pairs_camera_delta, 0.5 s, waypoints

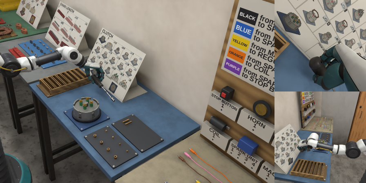R -236 -64 1686, 21 90 39, 75 -40 52, 24, tips 15 27 124, 21 65 125, 4 67 125, -12 64 122, -28 64 109. Base. Camera 1852, 7 -82 -57

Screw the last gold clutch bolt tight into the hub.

position x=-11 y=+50 z=+33 rotation rx=-5.6 ry=-4.8 rz=-2.2 grip=-15 thumb thumb_x=-1 thumb_y=+28 thumb_z=-10 index index_x=-1 index_y=-16 index_z=-5 middle middle_x=+0 middle_y=-9 middle_z=-3 ring ring_x=+1 ring_y=-4 ring_z=-1 little little_x=+0 little_y=+1 little_z=+0 | base forward=+0 left=+0 turn_left=+0.0
